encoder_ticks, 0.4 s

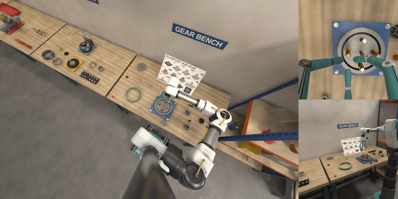R joints 79 9 -91 110 78 -91 -60, 434 134 143, 0 0 -100, -94 34 0, 27, tips 0 -20 199, 18 10 199, -17 10 199. Torso joints 475. Base. Camera 23 30 1124, 29 22 -93, 60 -80 0
2941,2154,1008,3296,2934,1014,1369,27,0,-20,199,18,10,199,-17,10,199,475,0,0,2048

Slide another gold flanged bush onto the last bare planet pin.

2946,2153,1014,3296,2942,1008,1369,28,0,-21,199,17,9,199,-18,9,199,475,0,0,2048
